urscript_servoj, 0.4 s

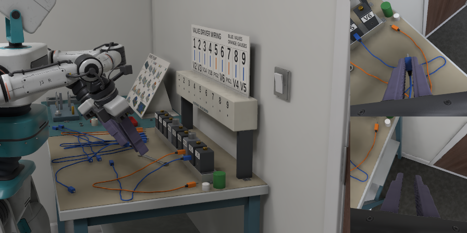R joints 121 81 -109 105 100 -70 -5, 504 -382 211, 44 24 -87, 48 -88 0, 23. L joints 95 -1 -94 110 53 -89 97, 427 -118 152, 62 -18 -76, -28 -96 0, 13. Torso joints 377. Base. Camera 635 -1699 626, -3 97 -24, 100 2 -2
servoj([2.1146, 1.4096, -1.9086, 1.8239, 1.7511, -1.2211, -0.0956]) # right
rq_move(209) # right
servoj([1.6563, -0.0246, -1.6349, 1.9279, 0.9312, -1.5598, 1.6984]) # left
rq_move(229) # left
set_torso([0.377])
set_base([0.000, 0.000, 0.0000])

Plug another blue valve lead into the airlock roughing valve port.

servoj([2.1144, 1.4096, -1.9087, 1.8234, 1.7518, -1.2208, -0.0964]) # right
servoj([1.6360, -0.0766, -1.6325, 1.6212, 0.9370, -1.6026, 1.7134]) # left
rq_move(255) # left
set_base([0.000, 0.000, 0.0006])
